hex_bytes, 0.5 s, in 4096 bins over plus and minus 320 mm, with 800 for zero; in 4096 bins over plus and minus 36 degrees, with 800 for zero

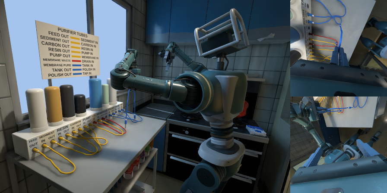R 159 -7 1117, -28 69 -67, 23 72 65, 110. L -85 151 929, 0 100 -1, 91 -1 -42, 5. Base. Camera 431, 1 22 98, 100 -4 0

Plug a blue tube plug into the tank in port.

80080080080080080000083581F8058047FC9CEFF1800800800
